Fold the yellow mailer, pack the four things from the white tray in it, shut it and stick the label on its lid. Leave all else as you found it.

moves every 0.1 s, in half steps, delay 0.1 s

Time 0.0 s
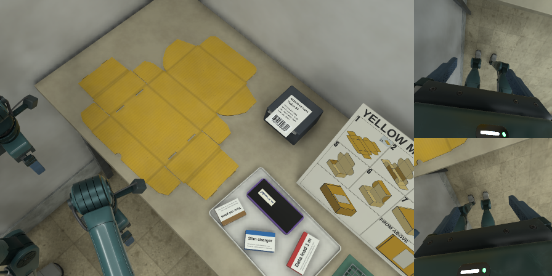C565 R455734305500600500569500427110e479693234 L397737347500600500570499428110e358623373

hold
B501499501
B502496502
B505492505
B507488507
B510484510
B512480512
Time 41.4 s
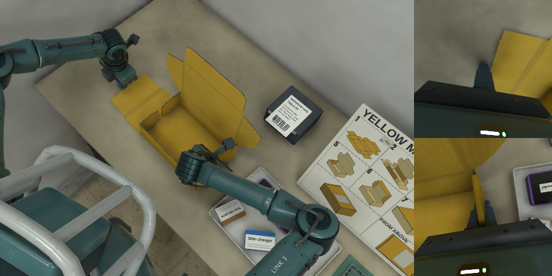C565 R521763354541583537572496431010e562705296 L444767417496600505571507430000e393681372

R505528503 L516508512499504502500
R504526505 L523508509
L522510501
L517510497
L514506498
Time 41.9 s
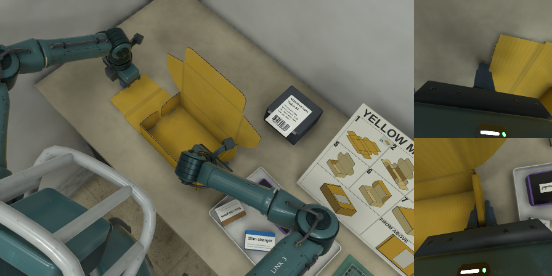C565 R521763354541583537572496431010e562705296 L446767418494600505570508429000e396682373

L512494496497500498500
L511476495495500494500
L514454490489500487500
L523444482481500482500
L532448472476502478500
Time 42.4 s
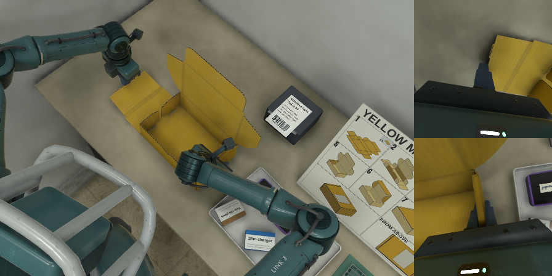C565 R521763354541583537572495431010e562705296 L448759416501600499571498429000e393680372

L540456465476502475500e487494498
L545468461474500474500e491500499
L545488461474500474514e494514501
L538524481479498471506e488536499
L532554503488494465507e487550501
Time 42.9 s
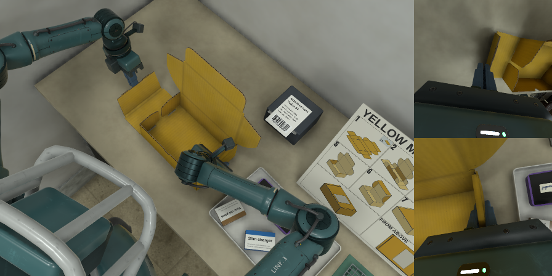C565 R521763354541583537572495431010e562705296 L458753408523595480567469432011e390682372

L531566519495492465500
L532558520500490468515
L528520512500490473500
L520484502498492479511
L523462492502494484500
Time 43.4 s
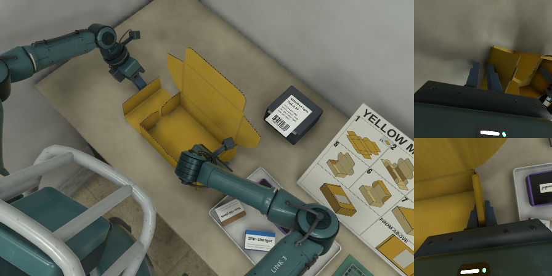C565 R521763354541583537572495431010e562704296 L463762411547586481562452438023e388691372

L530458482504496491512
L536460474503496495500
L539468469501498498510
L543480464e503480502
L548490460500500500505e513480502
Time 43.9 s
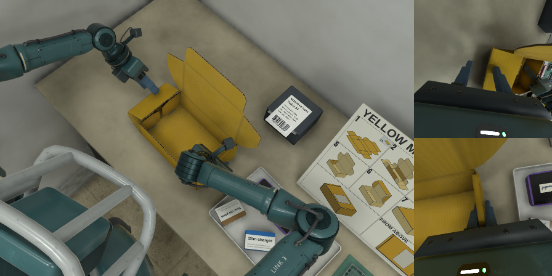C565 R521763354541583537572495431010e562704296 L470751404552584484561450438047e383687371

L550498457
L549504459500500500505
L545508461503498500500
L539508466506498502508
L531510473505498503500
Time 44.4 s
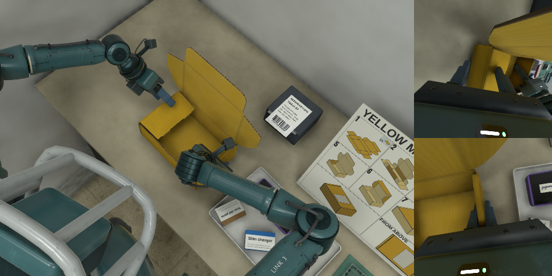C565 R521763354541583537572495431010e562705296 L482750393553584486561451438066e387684372

L523510482505500503500
L510510493
L504506498
L502504501499500502500
hold
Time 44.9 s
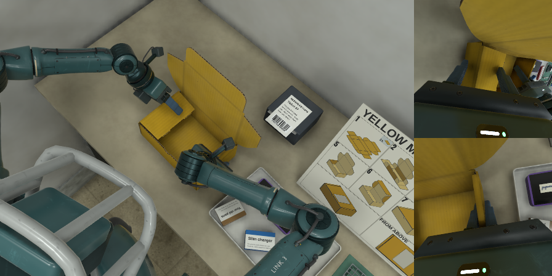C565 R521763354541583537572495431010e562705296 L484751391552585487562453437066e389683372

hold
L500522507517496504503e507480500
L499538512535494510479
L496538512548494515500
L492528514553494518466
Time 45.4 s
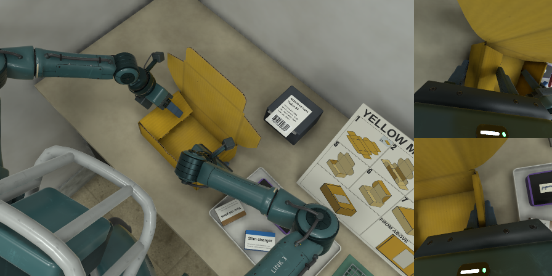C565 R521763354541583537572495431010e562705296 L484756392548588503566466433058e391680372

L490518515551496514500e527472500
L487514518546496511468e508514503
L486510520540498506500e495528504
L488504521531498505473e496520502
L492500519518498503500
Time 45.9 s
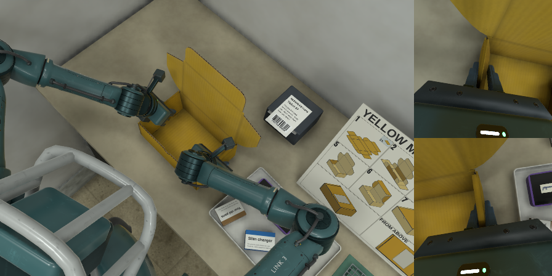C565 R521763355541583537572496431010e562705296 L481759394538583541570503428014e395676372

L496498512
hold
L499498512507498505500
hold
hold
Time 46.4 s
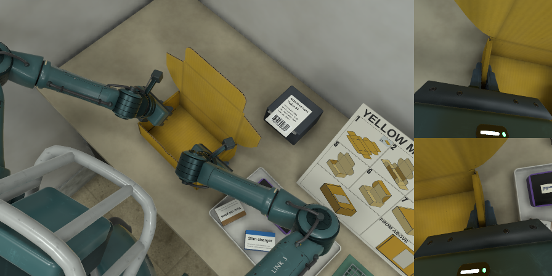C565 R521763355540583538573496431010e562705296 L481758395539582541570503428009e394677372

L499500509
hold
L499500509507500505506
L499512509
L499524509
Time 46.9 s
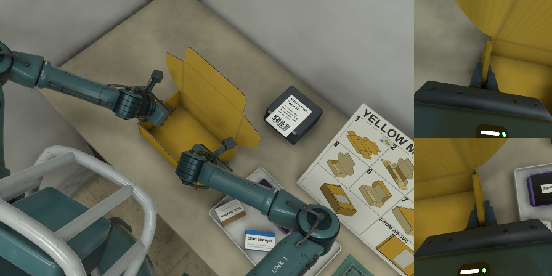C565 R521763355540583538573496431010e562705295 L481758395539582542570504428009e394677372

L499532509
L499540509
L499548509
L497556508503498507508
L497556508
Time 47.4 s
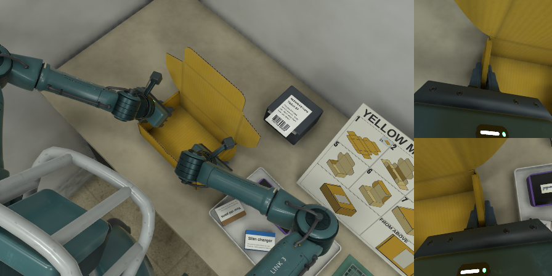C565 R521763355541583537572496431010e562705296 L481761395541581543569503427011e394680372

L498546506
L498540506
L498536506
hold
L498538506504496505514
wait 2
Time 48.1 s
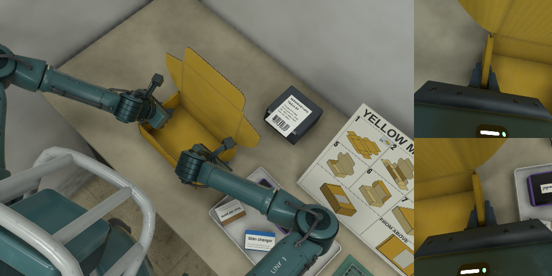C565 R521763355541583537572496431010e562705296 L481762395539581543569505428012e395680373

L501532506502498501491
L501530506
hold
R506528502500500493506 L501532506504498498503
hold
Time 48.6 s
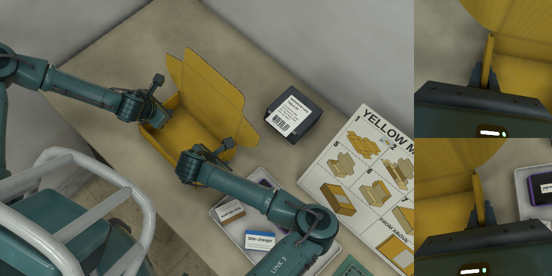C565 R521763355541583538572496431011e562705296 L481763395537583542569505428012e396680373

R506530502
L501530506
hold
L503530507504498498500
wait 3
R506522502503500492518 L503520507504498498517
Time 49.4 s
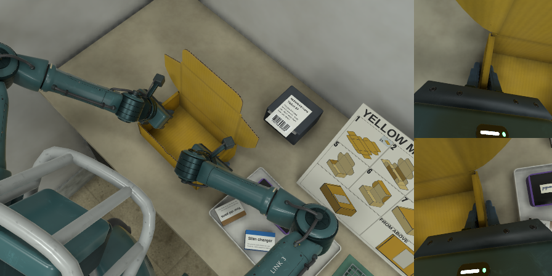C565 R521763355541584537572495431016e562705296 L480763395536583543569506428017e396680373

R506512502 L501510506e497504500
R506492502 L503490507e496494499
R503466502 L504464505e492480497
R502428504 L503426502e486458492
R501402498503504500534 L499400502e475442487
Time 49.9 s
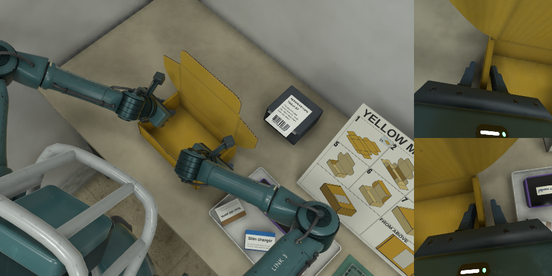C565 R522761355543583537572493431034e562703296 L481760396536583543570507429034e396677372

R510404483501522508500e513450495 L484398508e461442482
R521426463502542518500e519440487 L464414519497500500500
R534456445503558524500e529430474 L438444529488500504500
R540482433503568527500e537452455 L419472535481500506500e420504478
R542500427502572531500 L407490542478498507500e419526479
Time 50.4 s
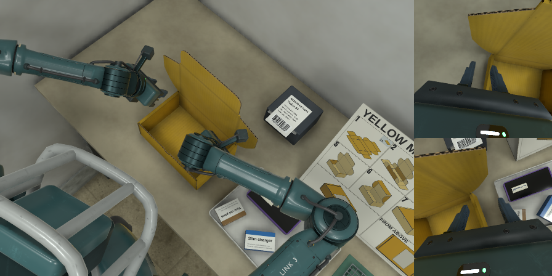C565 R527739346542587525547503412068e569686291 L471737400536585540570504428034e380665366

R542510427502574531500 L406498543478498507500
R547514430502574531500 L406498543478500507500
R553514439502572531500 L408498540478500507500
R559514451502572531500 L422498533481500506500
R566514466502572531500 L444500524487500505500
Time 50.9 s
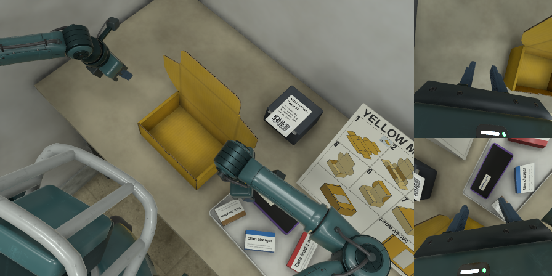C565 R538741330527596507488510401068e578690275 L449735410532592524570494429034e366670362

R569518483502572531500 L471500514493500503500
R568522494502568528500
R552532500502552521500
R533536502502532514500
R516526502501514506500
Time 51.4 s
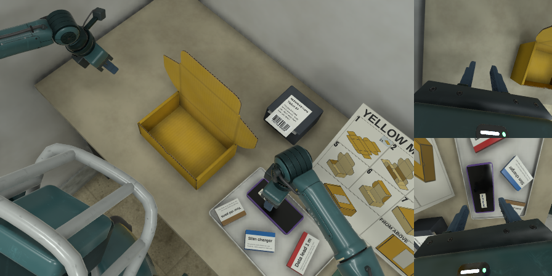C565 R555747326502600500430501428068e583694256 L442735413530594518570491429034e364672361

hold
hold
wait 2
R500500500
R498498499 L498500499
R498496496 L500498497
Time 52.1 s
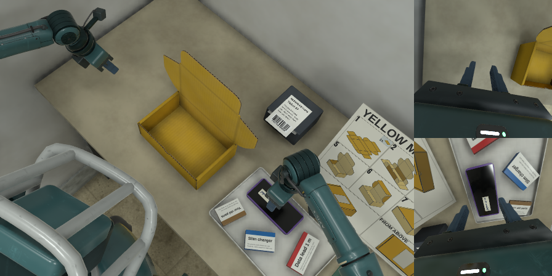C565 R556750326500600500428500431068e583694256 L442735413530594518570491429034e364672361

hold
L500500500
hold
hold
R500522500500502500470
R500544500
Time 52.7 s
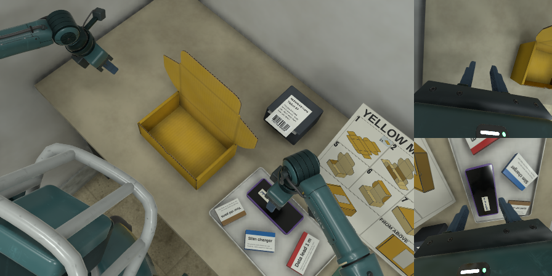C565 R556750325500600500428500431065e583695255 L442735412530594518570491429034e364672360

R498554499499502502500
R497552500
R497542500
R500532500
R500522500
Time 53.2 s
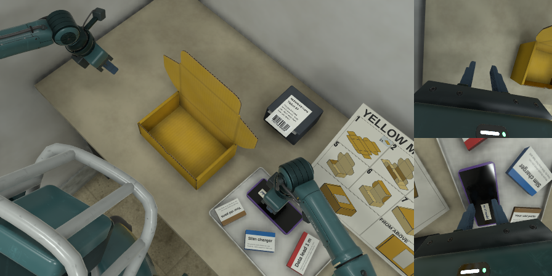C565 R556762325500600499427499431038e582699256 L442735412530594518570491429034e364672360

R498518499
R493510495
R490504490e503496492
R488504486e502494494 Le503494500
R489504487
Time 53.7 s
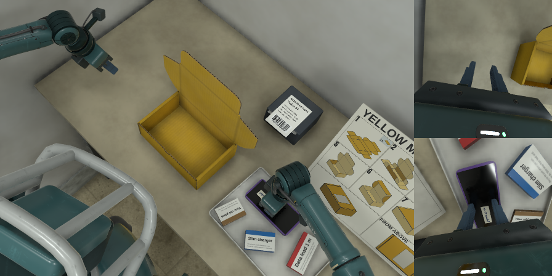C565 R554764324500600500427500431038e583699255 L441735412530594518570491429034e364672360

R491496491
R496484495499500502540
R500460500500500500540
R502442501500500500540
R502444501500500500540
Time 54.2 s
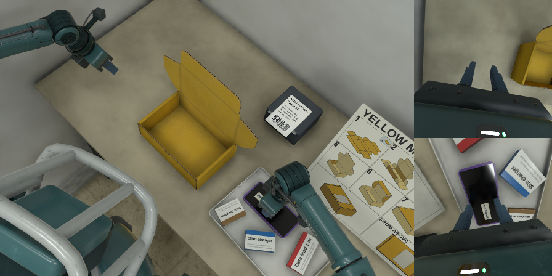C565 R554757323500600500427500431058e583697254 L442735412530594518570491429034e364671360

R502458501500500500534
R502478501
R500492500
hold
hold
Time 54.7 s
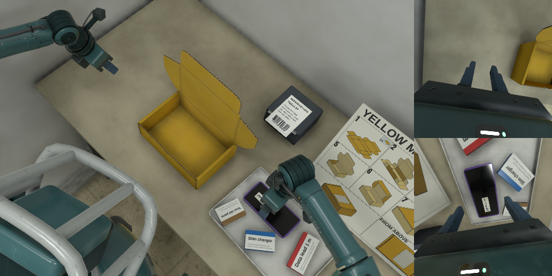C565 R554751323500600500427500431092e583695254 L442735412530594518570491429034e364671360

R498522499500500500494
R498544499
R497556498
R498552499
R500544500
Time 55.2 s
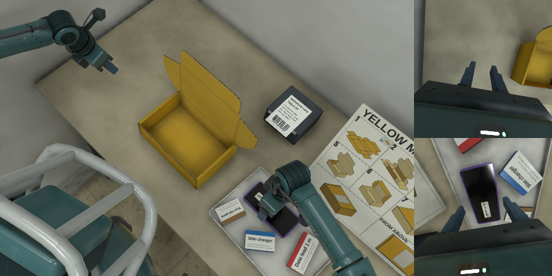C565 R553760323500600500427500431086e583697254 L442735412530594518570491429034e364671360

R500532500
R500520500500500500500
R500512500
R500506500
hold
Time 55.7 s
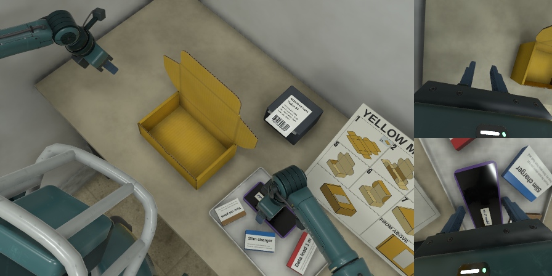C565 R553766323500600500427500431086e582700254 L442735412530594518570491429034e364671360

hold
R500500500500500500474
hold
hold
hold
hold
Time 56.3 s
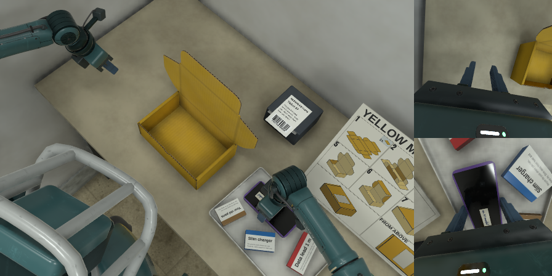C565 R553766323500600500427500431072e582700254 L442735412530594518570491429034e364671360

hold
R500498500
R500496500
R500490500
R500472500
R498450499
R490420500
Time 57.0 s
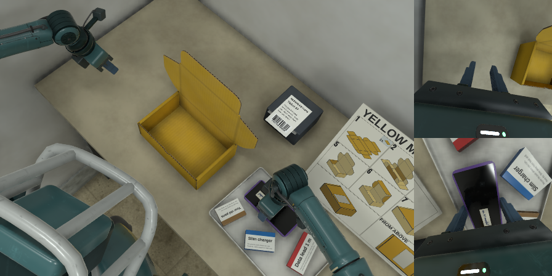C565 R553761323500600500427500431071e583699254 L442735413530594518570491429034e364671360

R476404503498498499500e502464518
R447414509e499468536
R420438517e490478562
R407462534
R407478552500498500500
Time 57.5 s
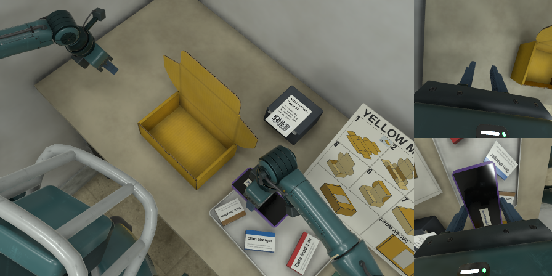C565 R541743325500600500428500431071e582693261 L442735412530594518570491429034e364671360

R413490568
R416496577
R419498583502498501500
R421500584
R424500583
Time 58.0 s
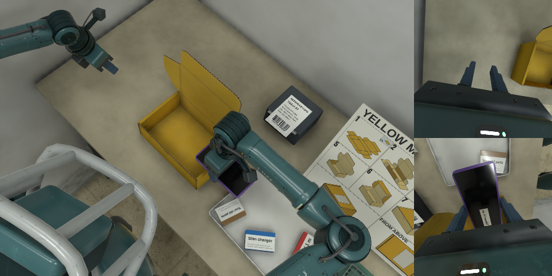C565 R516741346500600499429499430071e568693292 L442735413530594518570491429034e364671360

R424500583
R423504585
R426510580
R443520560
R465528539
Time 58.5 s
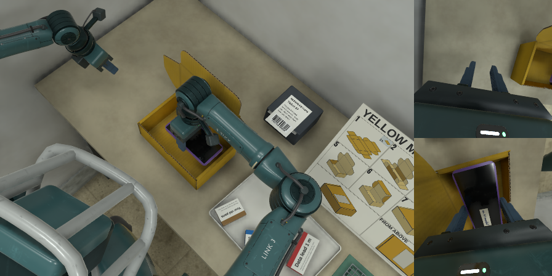C565 R497743366500600499429500430071e547693310 L441735413530594518570491429034e364671360

R484522518
hold
R502500501
hold
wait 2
R502528501500498500500
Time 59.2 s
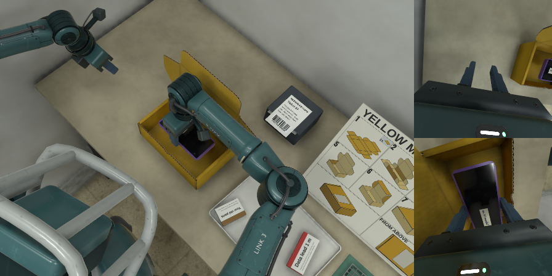C565 R495746368500600500429500430071e545694312 L442735413530594518570491429034e364671360

R502560504
R500578503
R500572500
R498558499
R500542500
